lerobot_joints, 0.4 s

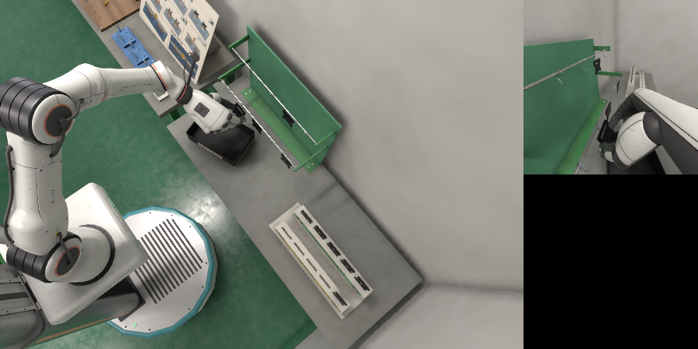R joints -30 39 104 131 -66 20, 690 122 161, 58 -3 -81, -2 -100 2, 19, tips 21 38 177, 21 93 178, 9 63 94, -14 59 84, -30 58 76. Torso joints 578. Base. Camera 434 -340 1186, 18 22 -96, 79 -61 0
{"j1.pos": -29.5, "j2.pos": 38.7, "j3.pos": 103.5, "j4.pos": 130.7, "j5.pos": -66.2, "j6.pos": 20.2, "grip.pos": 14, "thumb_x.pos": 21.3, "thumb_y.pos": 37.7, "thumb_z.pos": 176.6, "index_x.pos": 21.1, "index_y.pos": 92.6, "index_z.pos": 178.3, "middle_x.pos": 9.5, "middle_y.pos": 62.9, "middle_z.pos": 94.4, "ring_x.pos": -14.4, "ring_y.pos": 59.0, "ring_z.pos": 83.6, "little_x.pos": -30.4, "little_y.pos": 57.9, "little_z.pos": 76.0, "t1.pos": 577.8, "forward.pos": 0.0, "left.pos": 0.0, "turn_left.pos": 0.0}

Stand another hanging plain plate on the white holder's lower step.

{"j1.pos": -30.0, "j2.pos": 36.0, "j3.pos": 105.4, "j4.pos": 132.0, "j5.pos": -67.1, "j6.pos": 19.3, "grip.pos": 2, "thumb_x.pos": 21.6, "thumb_y.pos": 43.9, "thumb_z.pos": 175.5, "index_x.pos": 21.5, "index_y.pos": 86.1, "index_z.pos": 176.6, "middle_x.pos": 9.4, "middle_y.pos": 63.0, "middle_z.pos": 94.4, "ring_x.pos": -14.8, "ring_y.pos": 59.5, "ring_z.pos": 83.1, "little_x.pos": -29.6, "little_y.pos": 57.8, "little_z.pos": 75.9, "t1.pos": 577.9, "forward.pos": 0.0, "left.pos": 0.0, "turn_left.pos": 0.0}
